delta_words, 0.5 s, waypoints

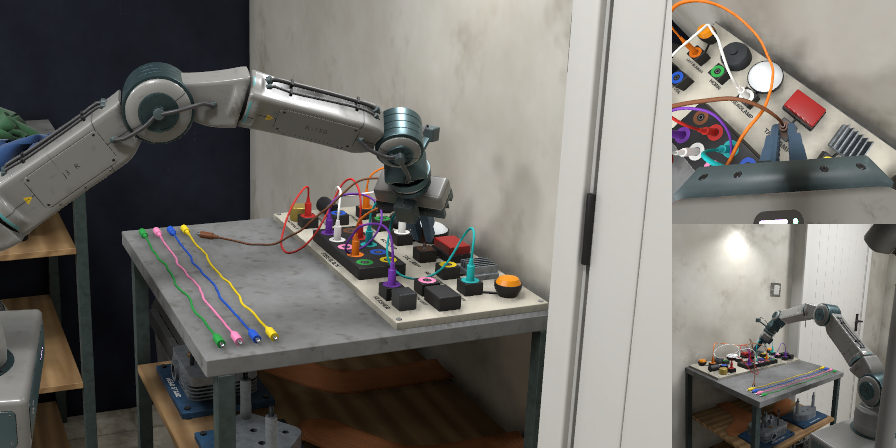R 151 543 1724, 23 82 53, 91 1 -41, 10. Base. Camera 606, 1 29 96, 100 -2 0

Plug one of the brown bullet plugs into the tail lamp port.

R down 23 close 10 B500500500
